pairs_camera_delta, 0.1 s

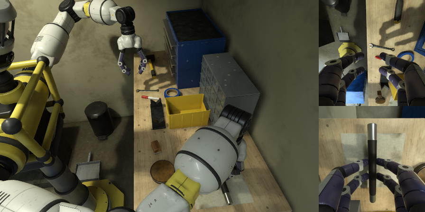R 268 294 875, 5 74 68, -99 11 -4, 20, tips 29 -20 234, 29 25 234, -29 25 234, -29 -21 233. L -168 -243 1300, 8 82 57, 99 -11 3, 52, tips 29 39 234, 29 -39 235, -29 -39 235, -29 39 235. Camera 883, -6 -73 -68

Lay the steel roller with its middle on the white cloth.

R: position x=+1 y=+10 z=+11 rotation rx=+0.1 ry=+0.3 rz=-0.3 grip=-15 thumb thumb_x=+0 thumb_y=+18 thumb_z=-8 index index_x=+0 index_y=-31 index_z=-13 middle middle_x=+0 middle_y=-29 middle_z=-13 ring ring_x=+0 ring_y=+25 ring_z=-11 | L: position x=+0 y=+0 z=+0 grip=-1 thumb thumb_x=+0 thumb_y=+0 thumb_z=+0 index index_x=+0 index_y=+0 index_z=+0 middle middle_x=+0 middle_y=+0 middle_z=+0 ring ring_x=+0 ring_y=+1 ring_z=+0
